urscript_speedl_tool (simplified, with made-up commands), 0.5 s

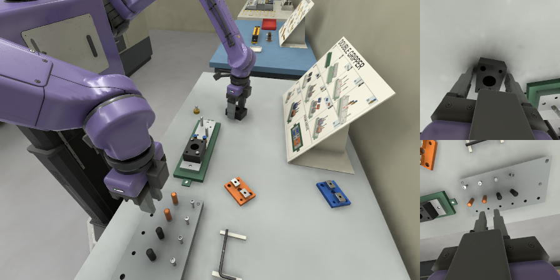R -118 349 202, 0 100 0, -27 0 -96, 19. L 105 451 661, 0 100 -1, -58 0 -81, 73. Base. Camera 471, 0 68 73, 100 0 0

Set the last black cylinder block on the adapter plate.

right: speedl(in_tool([0.000, 0.000, 0.000, 0.00, 0.00, 0.00]), a=5)
right: rq_move(203)
left: speedl(in_tool([0.001, -0.001, 0.000, 0.00, 0.00, 0.00]), a=5)
left: rq_move(142)
set_base([0.000, 0.000, 0.000])
